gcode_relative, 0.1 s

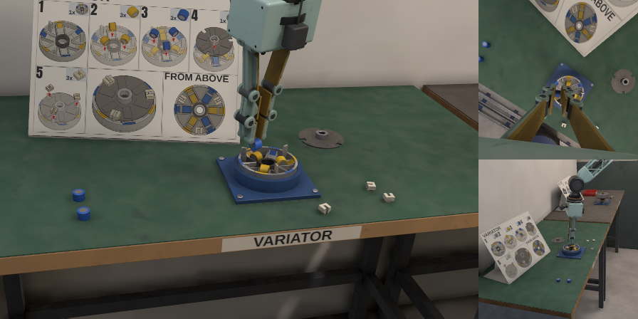R 848 321 114, 12 4 -99, 43 -90 2, 14. Camera -11 604 529, 84 -26 -47, -25 -96 7

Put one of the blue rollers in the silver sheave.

G91 G1 X-1.5 Y-11.7 Z-7.4 A-0.3 B1.4 C1.3 S7.8
